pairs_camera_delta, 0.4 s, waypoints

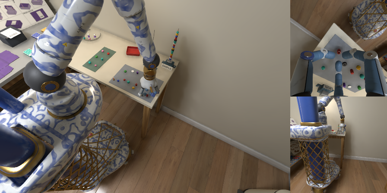R 14 -20 808, -5 54 84, -95 -29 13, 20, tips 0 -18 133, 16 9 132, -16 9 132. Base. Camera 1479, 6 -54 -84

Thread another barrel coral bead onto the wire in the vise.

position x=-1 y=+5 z=+3 rotation rx=+0.0 ry=+0.1 rz=+0.0 grip=-1 thumb thumb_x=+0 thumb_y=+1 thumb_z=-1 index index_x=+0 index_y=+0 index_z=+0 middle middle_x=+0 middle_y=+0 middle_z=+0 | base forward=+0 left=+0 turn_left=+0.0
